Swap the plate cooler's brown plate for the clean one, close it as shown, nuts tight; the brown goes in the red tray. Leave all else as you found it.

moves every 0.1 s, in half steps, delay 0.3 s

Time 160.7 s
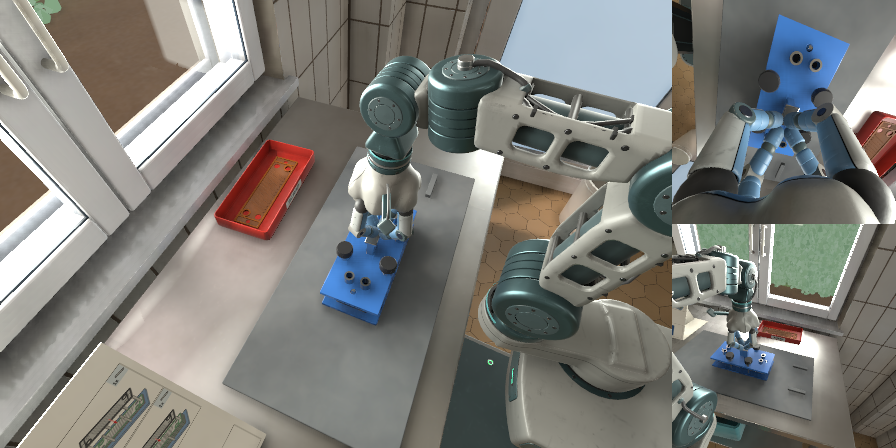C554 R516631342500600500428500569004t500488653i510500652m500510653r490500652e580561307

R516500507501384499500t500499501i501500501m500500501r499500501
R517500505501384499500t500509496i488500494m500488494r512500494
R517500505499384499500t500514493i480500488m500480488r520500488
R516500507499384499500t500496502i507500503m500507503r493500503
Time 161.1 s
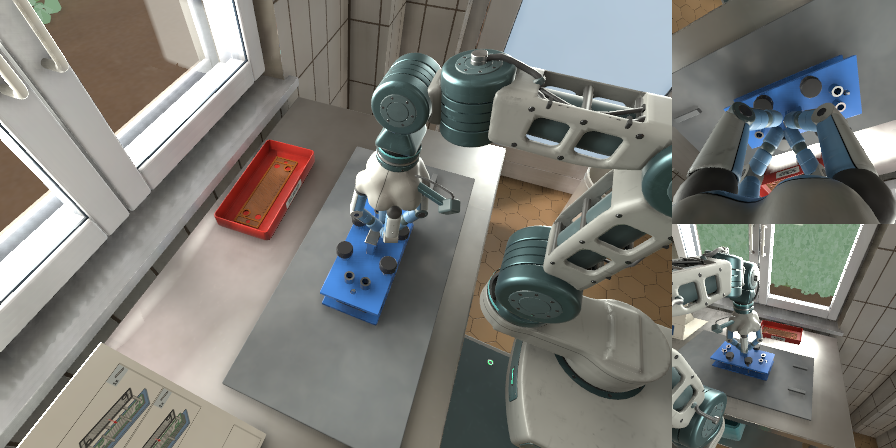C554 R520631343499600500402499479013t500482656i515500655m500515655r485500655e586561313

R516500507500384500500t500493504
R514500505500384500500i508500504r492500504
R513498504500384500500
R511500505500384500500
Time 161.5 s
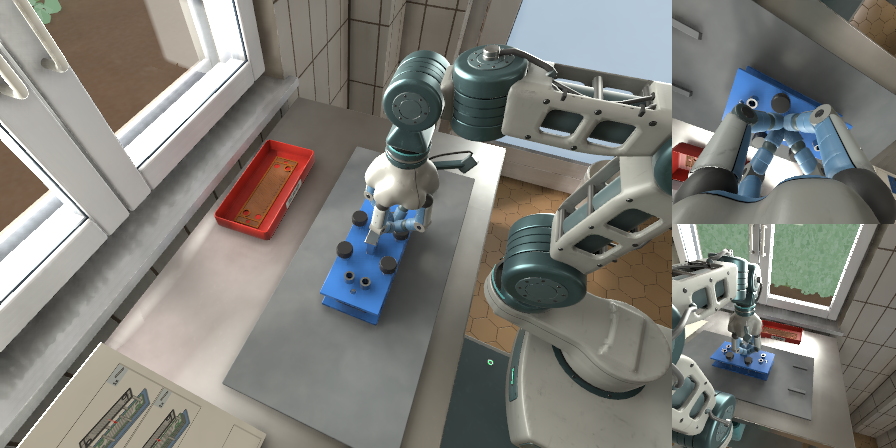C554 R523631344500600500453500412008t500486655i513500654m500513655r487500654e591562319

R510500504500384500500
R509500503500386500500
R506500503500404500500
R504500501500430500500
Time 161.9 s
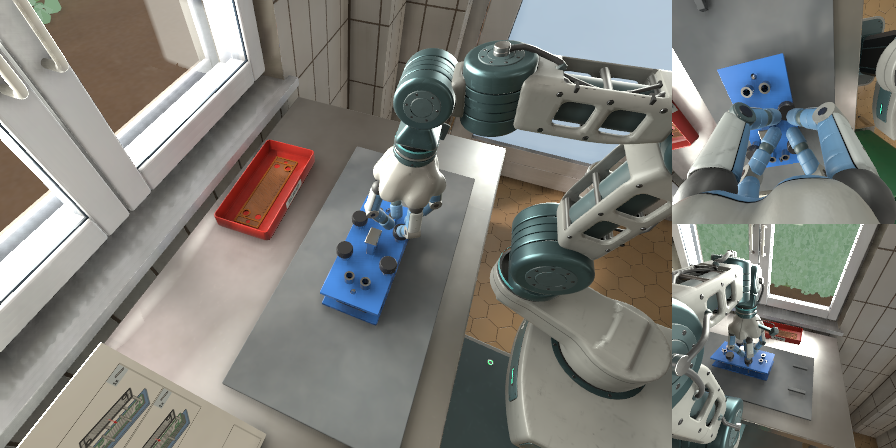C554 R526631345500600500527500404018t500482658i518500657m500518657r482500657e595562324

R503498500499462501500
R500498500
R500500500500498500500
hold
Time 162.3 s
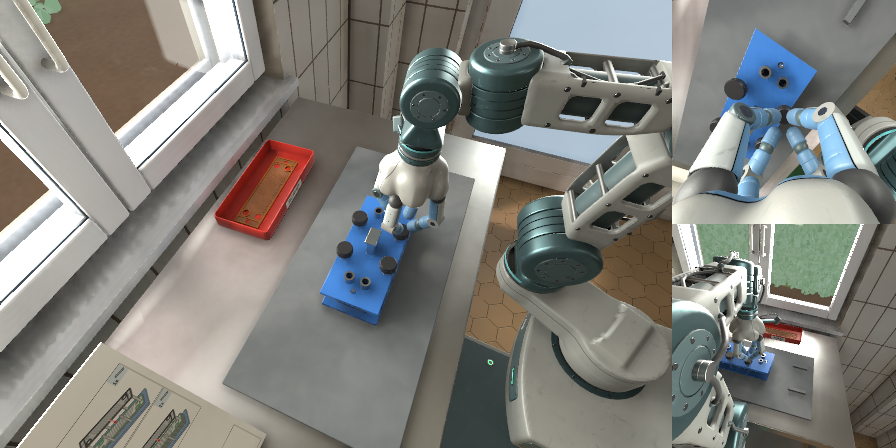C554 R527631345500600500585500447018t500482658i518500657m500518657r482500657e597561328

R500500500
hold
hold
hold
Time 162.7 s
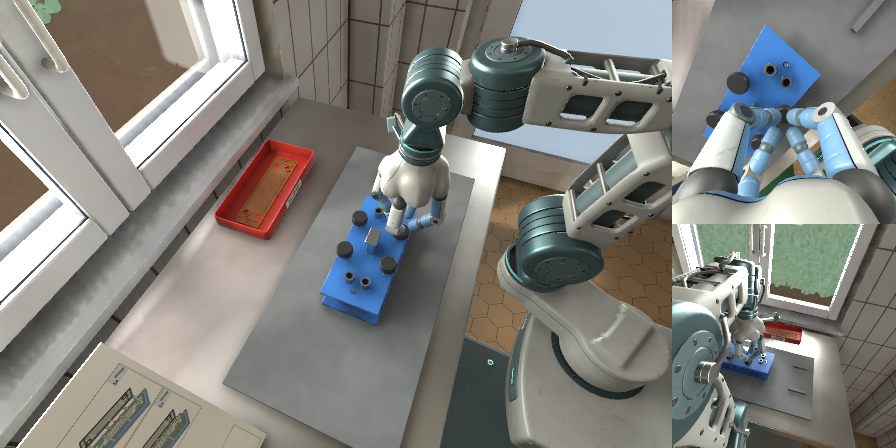C554 R527631345500600500586500450018t500482658i518500657m500518657r482500657e597561328

R500516500
R500532500
R500534500
R500526500500508500500
R500516500500550500500
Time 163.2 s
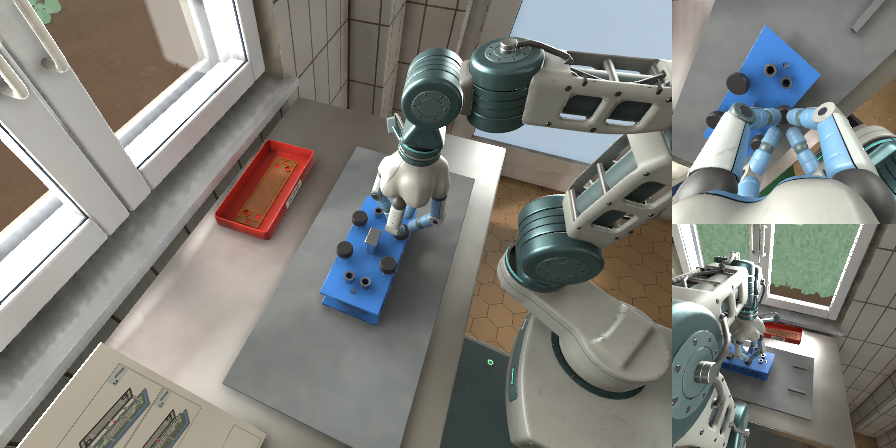C554 R527632345500600500586500449018t500482658i518500657m500518657r482500657e597561328

R500516500500596500500e492502476
R500516500500618500500m500501501e491504469
R500516500499622499500r499500501
R500514500499622499500t500499500
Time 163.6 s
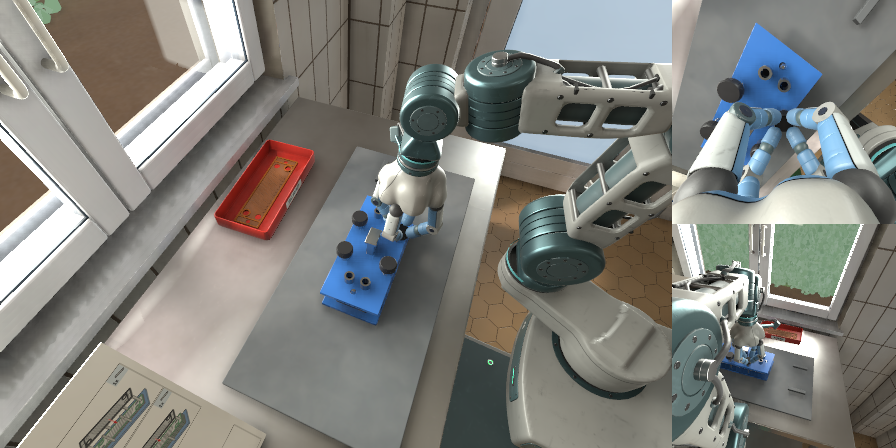C554 R527636346500600500578500437017t500482657i518500657m500518657r482500657e596561328

R500514500500622497500i501500501
R500516500500622497500
R500516500499622499500
R500514500499622499500
